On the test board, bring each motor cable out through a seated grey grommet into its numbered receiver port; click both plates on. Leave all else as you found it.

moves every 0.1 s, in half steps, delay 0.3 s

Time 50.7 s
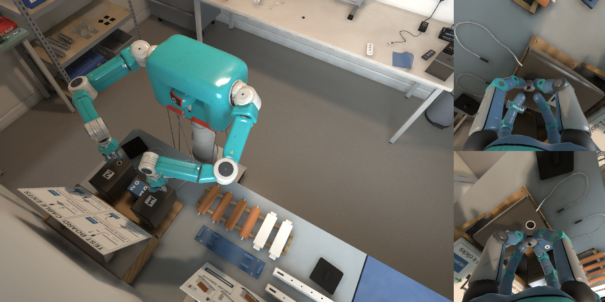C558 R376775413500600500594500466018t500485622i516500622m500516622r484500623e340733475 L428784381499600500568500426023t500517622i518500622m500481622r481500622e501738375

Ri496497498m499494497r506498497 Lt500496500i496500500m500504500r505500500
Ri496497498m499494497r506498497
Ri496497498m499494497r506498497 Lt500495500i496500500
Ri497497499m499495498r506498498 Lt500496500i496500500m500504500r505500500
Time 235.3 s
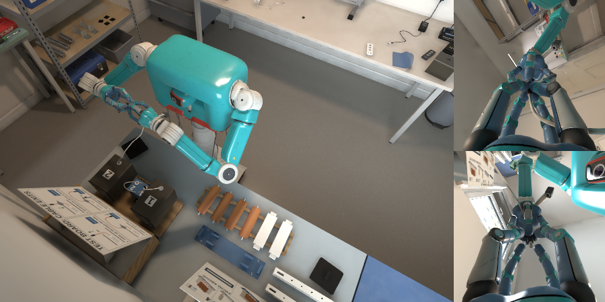C558 R403715439585500447527414544029t500479622i521500623m500521623r481500622e344769513 L406714436419491558507597525002t500509623i509500623m500494622r494500622e501769392

R482498514 Lt500474480m501529476r532499471
R463498526
R455504533504500499500
R458516530507500497500 L502498499
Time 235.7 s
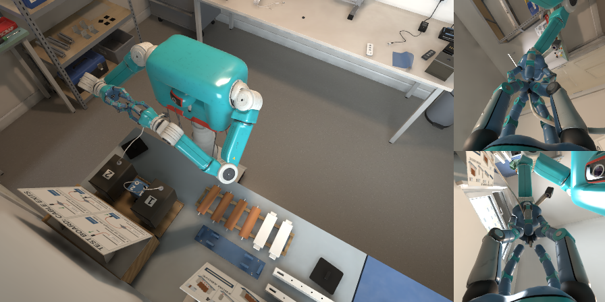C558 R402715440585500448527414544030t500478623i522500623m500522623r479500623e344769513 L406714436419491558507597525002t500509623i509500622m500494621r494500622e501769392

R483542516517502493500 L510502492495502498500i465499467m501528477r532499471
R507564501525504488500 L516508485488504496500
R520574496531506485500 L510514483480506493500
R520574496531506485500e521516546 L500520485472508490500
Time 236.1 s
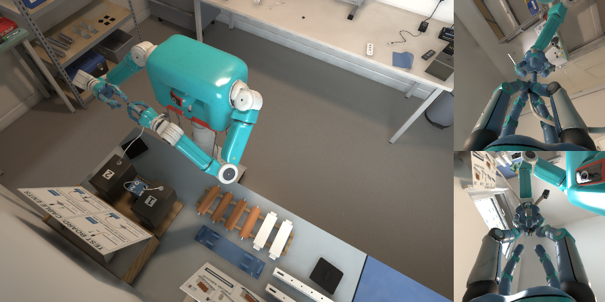C558 R393718445585500447526412540030t500478623i522500623m500522623r479500623e344771520 L406714436419492558507597524002t500509623i509500622m500494621r494500622e501769392

R520574496532506487500e520512544 L494522485467510487500
R521574498532506487500e522512539 L494524485465510488500i464499467m501528478r532499471
R524572501531504485500 L496524484468508489500t500475481i466500470m500531471r532500470
R525570503531504485500 L496524484467508487500
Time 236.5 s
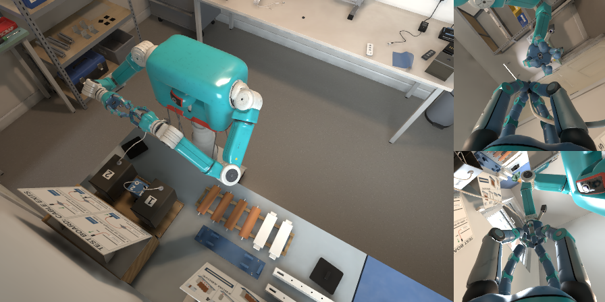C558 R397734444583504444517403518030t500478623i522500623m500522623r479500623e349776530 L408718432422507562514599507002t500509623i509500622m500494621r494500622e503764387

R527566504532506487500 L495522487467510487500
R529562508530506488500 L494522485467510487500
R525550509524504490500 L494524485465508488500
R521532509517502493500 L495524487465508488500
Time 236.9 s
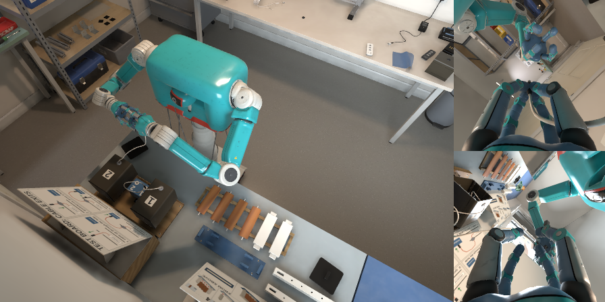C558 R402750444581508443506400495030t500478623i522500623m500522623r479500623e355779538 L406724429427529562522596481002t500509623i509500622m500494621r494500622e502754382

R511516506 L495524487467508487500
R503504503502500499500 L494524485467510487500
L494524485468510489500
L495524487468508489500
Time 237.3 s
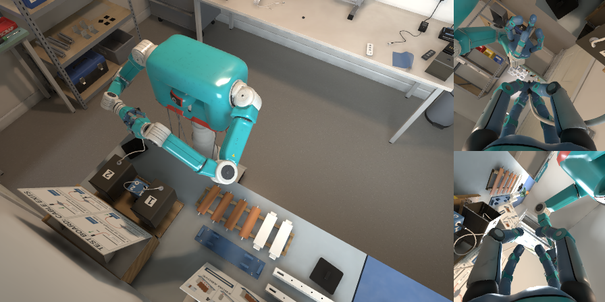C558 R407760446581512442499402479030t500478623i522500623m500522623r479500623e358780543 L405731426435550557528585456002t500509623i509500622m500494621r494500621e499745378

L495524487467508487500
L493524488465510488500
L493524488465510488500
L493524488467508487500
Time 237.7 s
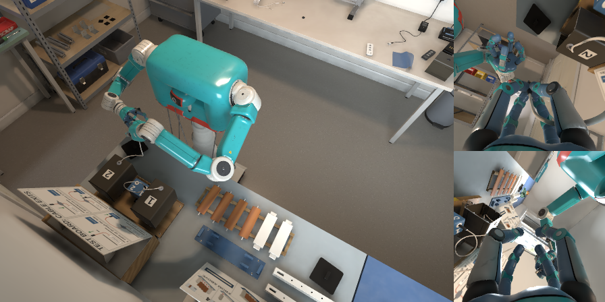C558 R407760446581512442499402479030t500478623i522500623m500522623r479500623e359780544 L404737422443568546531570435002t500509623i509500622m500494621r494500621e495737377

L496524489467508487500
L496524489468508489500
L493524488468508489500
L493524488467510487500
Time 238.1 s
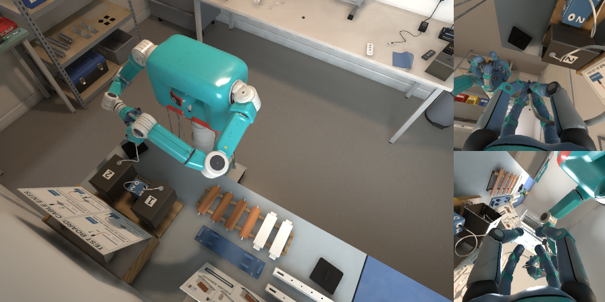C558 R407760446581512442499402479030t500478623i522500623m500522623r479500623e358780544 L402743419453583530531548418002t500509623i509500622m500494621r494500621e490729377

L494524490465510488500
L494524490465508488500
L495526487467508487500
L494530485469508487500
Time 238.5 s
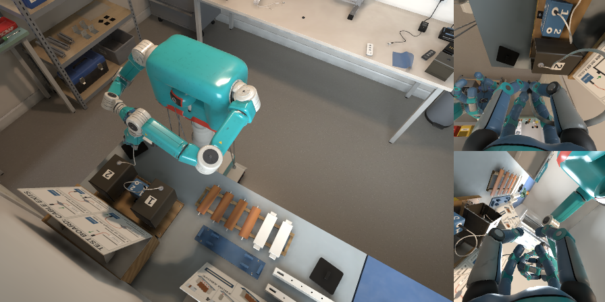C558 R407760446581512442499402479030t500478623i522500623m500522623r479500623e358780544 L401750415462592511528523407002t500509623i509500622m500494621r494500621e485723379

L488550477482506481500
L482572462495504478500
L481588454505502474500
L481590452510500472500
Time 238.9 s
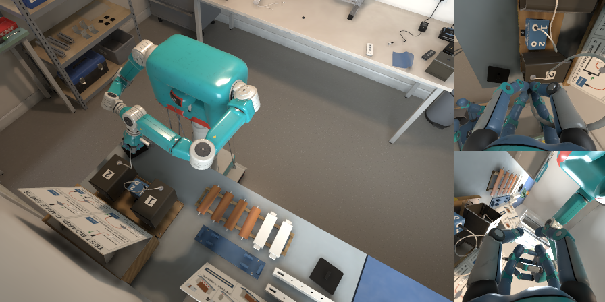C558 R407760446581512442499402479030t500478623i522500623m500522623r479500623e358780544 L399759411473596491523497403002t500509623i509500622m500494621r494500621e478719384

L482590455511498474500
L484584461511498478500
L490574474507498486500
L496560489502500495500
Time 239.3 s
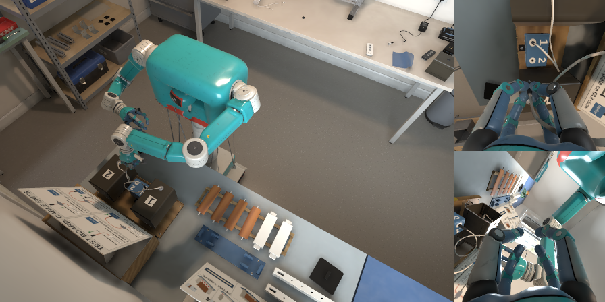C558 R407760446581512442499402479030t500478623i522500623m500522623r479500623e358780544 L395776402491600496522498403002t500509623i509500622m500494621r494500621e473725388

L499550496
L502542499
L501522502
L501506502
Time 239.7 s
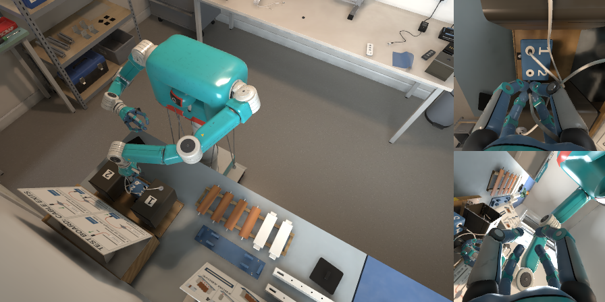C558 R407760446581512442499402479030t500478623i522500623m500522623r479500623e358780544 L393792397500600500523500403002t500509623i509500622m500494621r494500621e466732396

hold
hold
hold
hold
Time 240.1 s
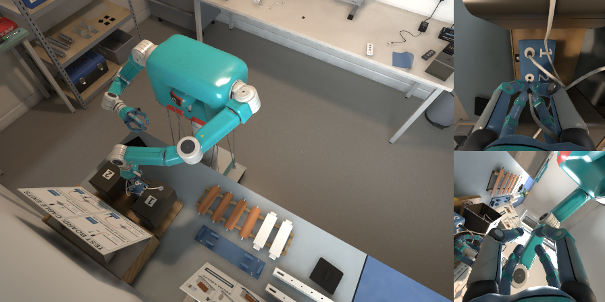C558 R407760446581512442499402479030t500478623i522500623m500522623r479500623e358780544 L393796397500600500523500403002t500509623i509500622m500494621r494500621e466735397

hold
hold
hold
hold
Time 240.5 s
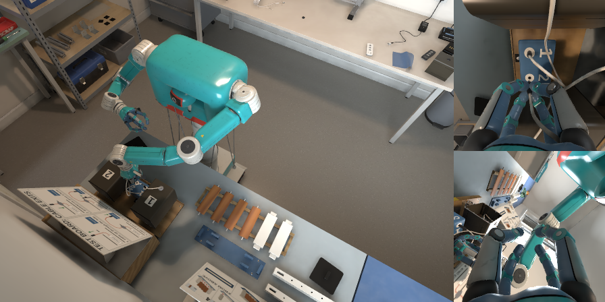C558 R407760446581512442499402479030t500478623i522500623m500522623r479500623e358780544 L393796397500600500523500403002t500509623i509500622m500494621r494500621e466735397

hold
hold
hold
L497510503497500497500
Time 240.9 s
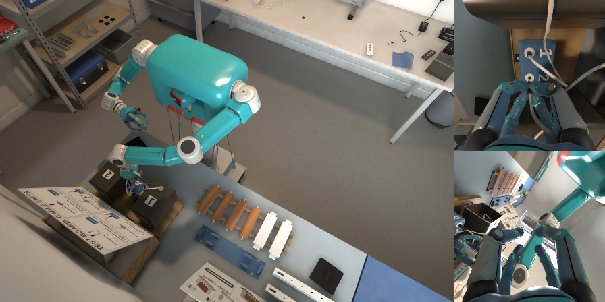C558 R407760446581512442499402479030t500478623i522500623m500522623r479500623e358780544 L393796397500600500523500403002t500509623i509500622m500494621r494500621e466735397

L493520505494500496500
L492522507
L495520504497500497500
L499514503
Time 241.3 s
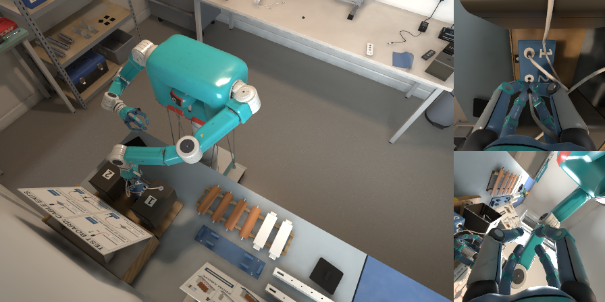C558 R407760446581512442499402479030t500478623i522500623m500522623r479500623e358780544 L393798397501600498523498403002t500509623i509500622m500494621r494500621e466735398

L499508503
L500508500
L502506499
L501502502
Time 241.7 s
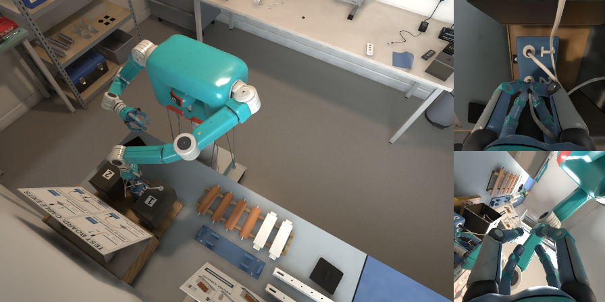C558 R407760446581512442499402479030t500478623i522500623m500522623r479500623e358780544 L392802398503600496523496403002t500509623i509500622m500494621r494500621e463737402

hold
hold
hold
L501502502
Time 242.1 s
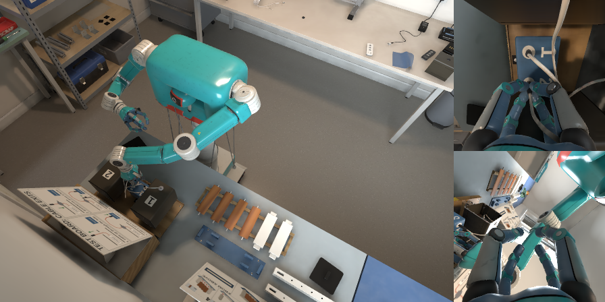C558 R407760446581512442499402479030t500478623i522500623m500522623r479500623e358780544 L392803398503600496523496403002t500509623i509500622m500494621r494500621e462738403

L501508502
L501510502
L502510499
L502514499
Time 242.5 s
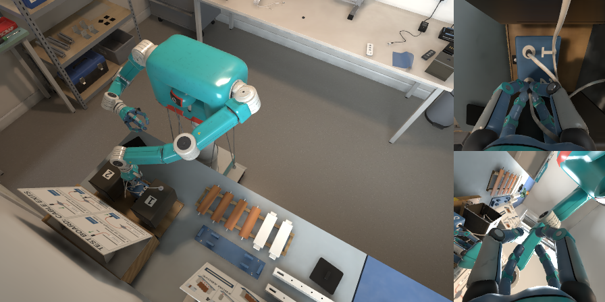C558 R407760446581512442499402479030t500478623i522500623m500522623r479500623e358780544 L392804398503600496523496403002t500509623i509500622m500494621r494500621e462738403

L502516499
hold
L502510499
L502504499
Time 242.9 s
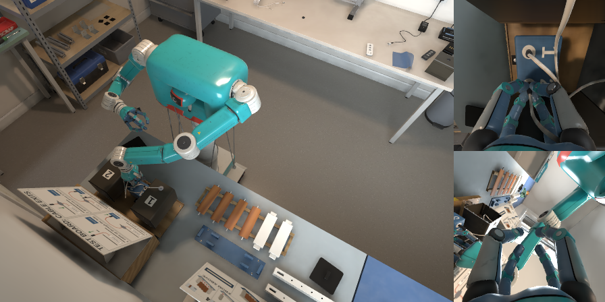C558 R407760446581512442500402479030t500478623i522500623m500522623r479500623e358780544 L392805398502600496523496403001t500510623i509500622m500495620r495500621e462738404

L502500499
L502498499
hold
hold
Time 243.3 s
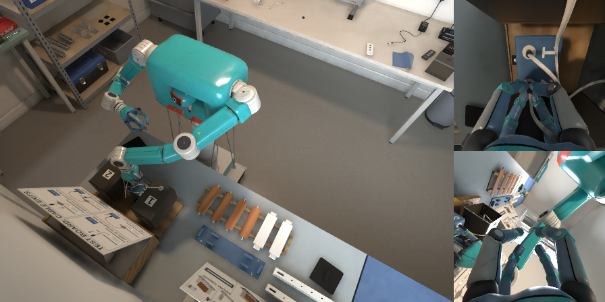C558 R407760446581512442499402479030t500478623i522500623m500522623r479500623e358780544 L392805398503600496523496403002t500510623i509500622m500495620r495500621e462738404

hold
Lm500529473r531500472
Lt500485489i477500482m500518485r520500484
Lt500507498i503500497m500493499r494500498
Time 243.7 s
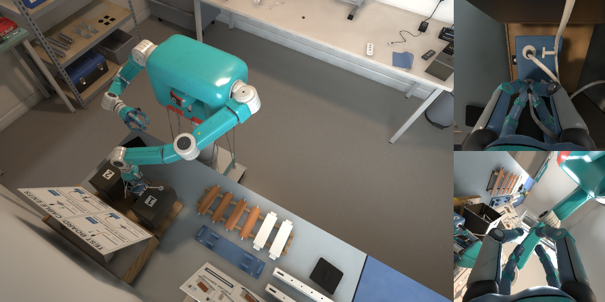C558 R407760446581512442499402479030t500478623i522500623m500522623r479500623e358780544 L392805398503600496523496403002t500510623i509500622m500495620r494500621e462738403

Lt500521501i522500501m500474503r474500502
L500498500t500525501i526500501m500470503r470500502
Lt500523501i526500502m500473503r469500502
Lt500510500i512500501r476500500
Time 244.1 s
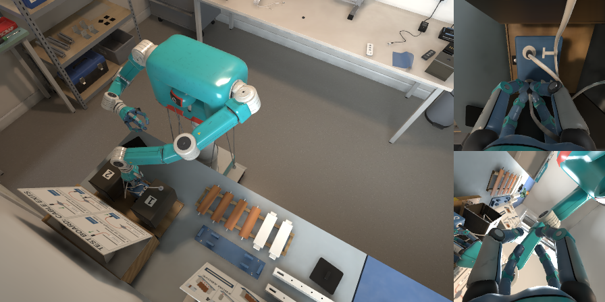C558 R407760446581512442499402479030t500478623i522500623m500522623r479500623e358780544 L392805398503600496523496403013t500515621i513500621m500489620r489500620e462739403

Lt500502500m500489500r481500499
Li499500500m500492499r485500499
Lt500497500i494500499m500505499r502500500
L488490513t500493498i487500496m500515496r514500497
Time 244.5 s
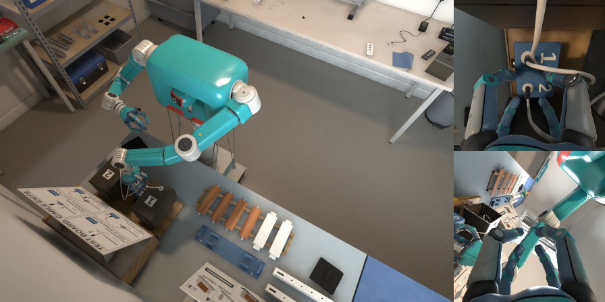C558 R407760446581512442500402479030t500478623i522500623m500522623r479500623e358780544 L393806396503600496524496403056t500536623i535500623m500467623r466500623e463739402

L488480513t500488496i481500494m500522494r522500494
L491470515t500490497i486500496m500516496r517500496
L494464511t500495499i494500499m500506499r506500499
L499464507500504500500t500499501i501500502m500499502r499500502
